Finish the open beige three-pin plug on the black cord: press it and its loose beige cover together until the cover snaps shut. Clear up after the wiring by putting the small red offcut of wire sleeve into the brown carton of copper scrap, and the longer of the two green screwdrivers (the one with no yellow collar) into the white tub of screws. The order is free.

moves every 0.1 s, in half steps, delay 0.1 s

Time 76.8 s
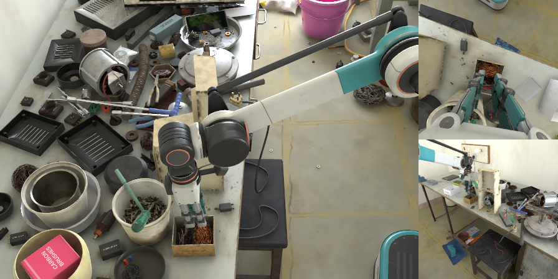C547 R474748416508600500501500400024e584651434

hold
hold
hold
hold
hold
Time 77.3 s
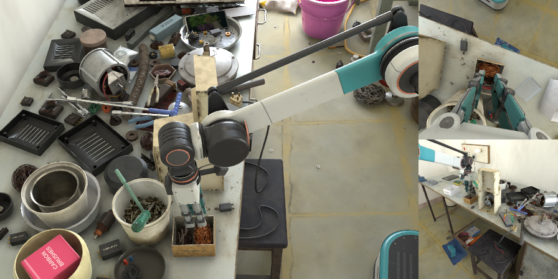C547 R474748416508600500501500400024e584651434

hold
hold
hold
hold
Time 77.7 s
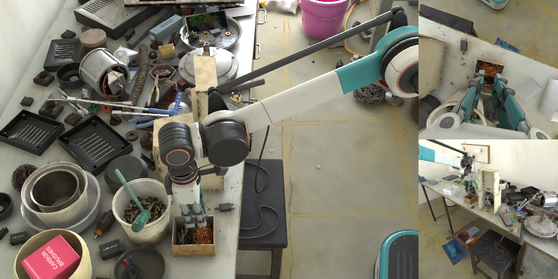C547 R474748416508600500501500400024e584651434

hold
hold
hold
hold
hold
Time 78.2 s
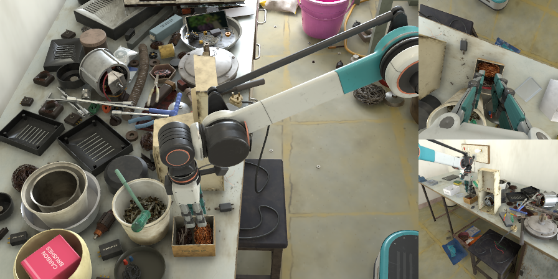C547 R474748416508600500501500400024e584651434

hold
hold
hold
R496504502501500497500
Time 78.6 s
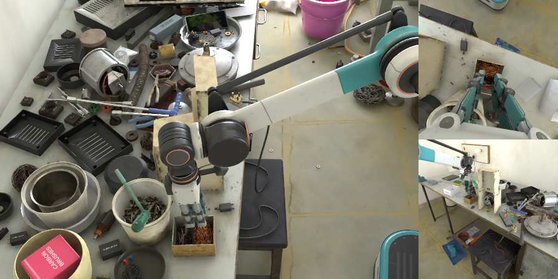C547 R474748416508600500501500400024e584651434

R489516501500500496500
R483530502500500491500
R479538503499500489500
R485534501498500492500
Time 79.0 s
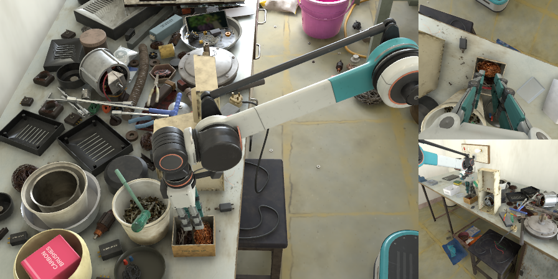C547 R471754416514599500501500400024e578666433

R494526501
R499522503500500500500
R501520502
R500520500
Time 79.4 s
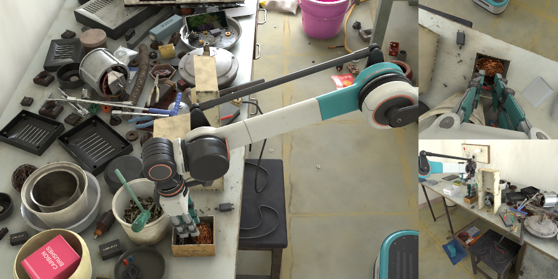C547 R469760416516599500501500400024e576674433

R500516500
hold
R503498501
hold
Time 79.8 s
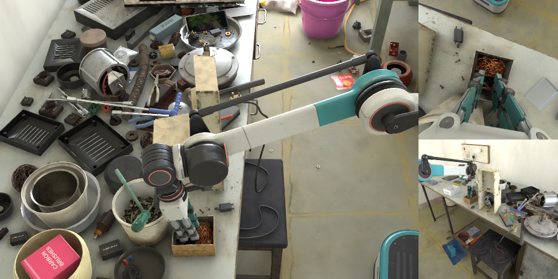C547 R468763416517599500501500400024e576676433

hold
R503498501500500500510
R503498501500500500507
hold
